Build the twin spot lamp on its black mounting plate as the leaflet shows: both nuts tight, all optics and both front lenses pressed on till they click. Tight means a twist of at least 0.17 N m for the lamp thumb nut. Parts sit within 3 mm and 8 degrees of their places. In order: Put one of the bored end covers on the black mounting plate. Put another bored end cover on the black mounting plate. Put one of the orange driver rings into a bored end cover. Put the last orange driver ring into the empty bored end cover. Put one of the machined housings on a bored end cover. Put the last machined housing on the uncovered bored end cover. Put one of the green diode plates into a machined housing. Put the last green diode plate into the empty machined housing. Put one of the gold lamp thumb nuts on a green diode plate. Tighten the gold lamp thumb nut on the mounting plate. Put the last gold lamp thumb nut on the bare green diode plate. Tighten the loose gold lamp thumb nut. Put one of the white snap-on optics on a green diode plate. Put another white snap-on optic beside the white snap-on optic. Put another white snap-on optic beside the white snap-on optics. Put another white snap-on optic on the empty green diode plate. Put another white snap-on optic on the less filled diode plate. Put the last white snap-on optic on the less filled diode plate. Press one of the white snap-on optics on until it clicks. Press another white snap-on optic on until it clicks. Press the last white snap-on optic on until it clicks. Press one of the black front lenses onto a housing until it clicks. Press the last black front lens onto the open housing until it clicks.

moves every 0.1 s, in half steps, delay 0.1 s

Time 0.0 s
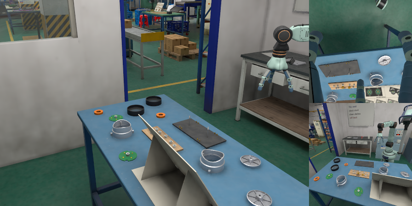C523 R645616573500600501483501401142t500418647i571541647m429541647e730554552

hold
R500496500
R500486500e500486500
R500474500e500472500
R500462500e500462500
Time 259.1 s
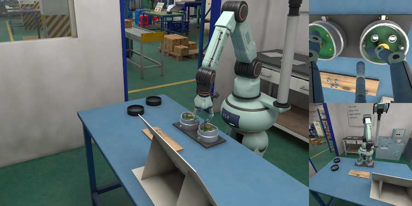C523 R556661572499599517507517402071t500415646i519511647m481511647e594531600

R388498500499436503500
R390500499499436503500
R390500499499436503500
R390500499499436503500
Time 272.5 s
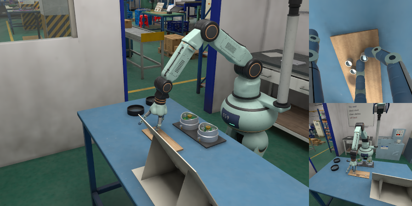C523 R498679584483598504596517479066t500411645i516508647m486508647e564553604

R523424508500504500500
R542418513502506499500
R567436522502506499500
R591466532500506500500
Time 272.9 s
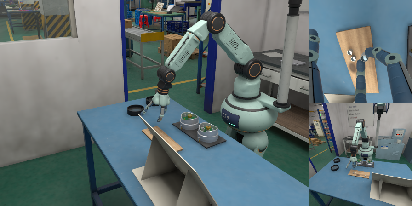C523 R503664586483598504595518476066t500411645i515509648m486509648e573543608

R602486535499506498500
R604498536501506497500
R594506533
R580512529502504499500
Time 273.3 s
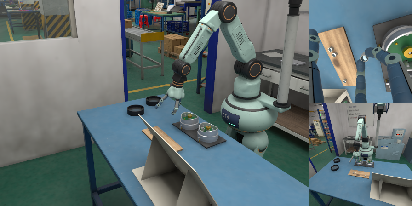C523 R524659593483598505594518472066t500411645i515509648m486509648e587531613

R563514522501504497500
R547512515499504498500
R524508507
R508502502
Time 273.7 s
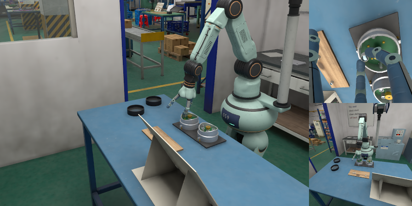C523 R538662598483598505593518469066t500411645i515509648m486509648e593527615

hold
hold
R496504505
R493506508
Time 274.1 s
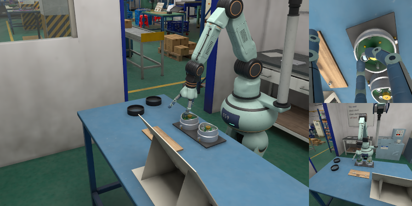C523 R539662598483598505593517469066t500411645i515509648m486509648e593527615

R494512506502498499500
R496516505
R498524501500500500500
R500528500
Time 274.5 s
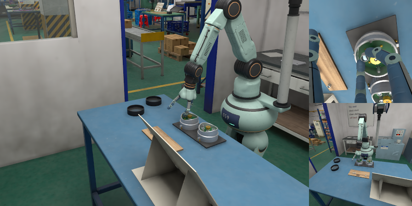C523 R538665600484599506594517470066t500411645i515509648m486509648e589529614

R500524500
R500518500
R500512500
R500508500
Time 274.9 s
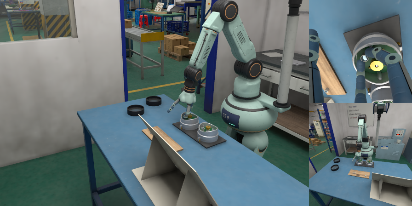C523 R538670600484599505594517469066t500411645i515509648m486509648e586531612

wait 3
Ri501501500m499501500
hold
hold
Ri501501500m499501500
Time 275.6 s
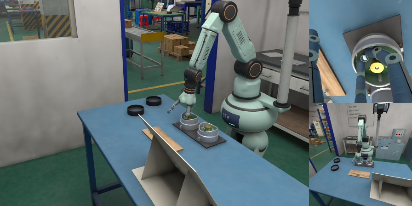C523 R538670600484599505594517470067t500411645i516510648m485509648e586532612

Rt500499500
Ri501501500m499501500
Ri501500500m499500500
Rt500499500i501500500m498500500
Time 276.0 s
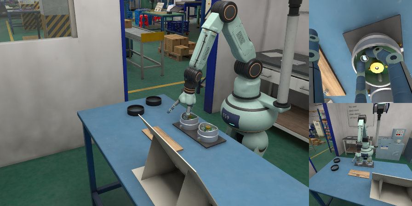C523 R538671600484599505594517470070t500410644i518511648m483510648e586532612

Ri501500500
Ri501500500
hold
Ri501500500m499501500
R500498500t500506502i502501499m498501499
R500490500
R500480500
R501470502t500501500
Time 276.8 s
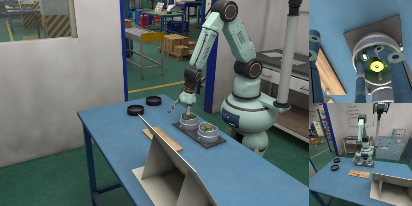C523 R538669600484599505594517469070t500415646i519511647m481511647e586531613

R497464495500504500500
R485472469500520500500t500499500
R468482438500538500500
R455488415502552499500
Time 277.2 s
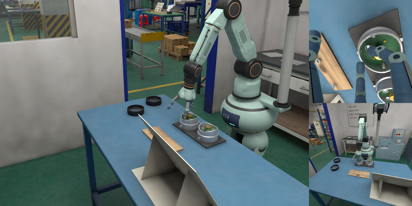C523 R536663596484598507590517460071t500415646i520512647m481511647e591529613

R449490405500562500500
R449494400500564500500
R449498400500564500500
R448500398500564500500
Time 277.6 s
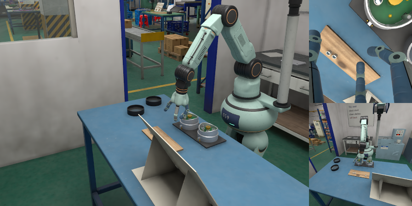C523 R525661575489598514563518424071t500415646i520512647m481511647e584536603

R448500401498564501500
R447500399498564501500
R449504405500562500500
R457520419500556500500
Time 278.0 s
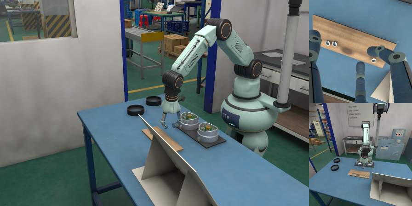C523 R514660554497598518520518404071t500415646i520512647m481511647e575550590

R466538439498548501500
R479544461498536501500
R487540477498528501500
R494524489499516503500
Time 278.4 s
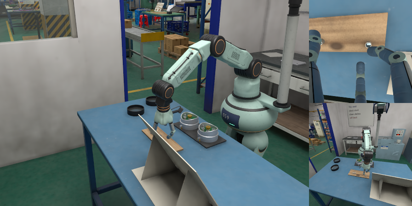C523 R508668542503598518487518402071t500415646i520512647m481511647e568568581

hold
hold
hold
R510516506t500497498
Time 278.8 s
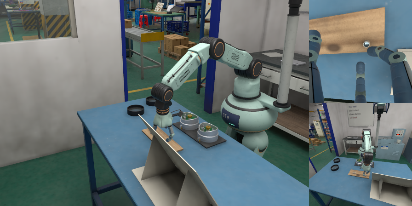C523 R508670541503598518483518403071t500415646i520512647m481511647e567571580

R518532508
R517538506
R511536503t500500501
R506532503t500501501
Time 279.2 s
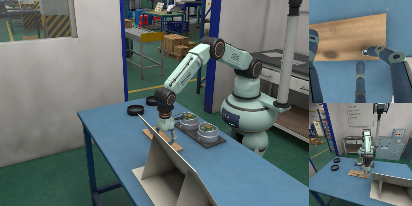C523 R511677542503598517483518403073t500412644i520512647m481511647e567571580

R501524502t500500501
R498512501t500499499
R500504500t500499499
R500500500t500499499
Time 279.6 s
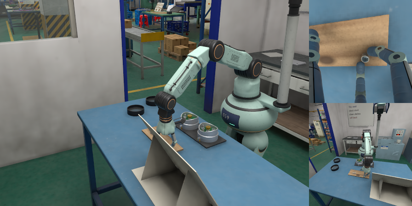C523 R511681543503598517483518403073t500412645i520512647m481511647e566573579

Rt500501500
Rt500499500i498499500m502499500
Rt500499500
Rt500499500
Rt500499499i498499500m502499500
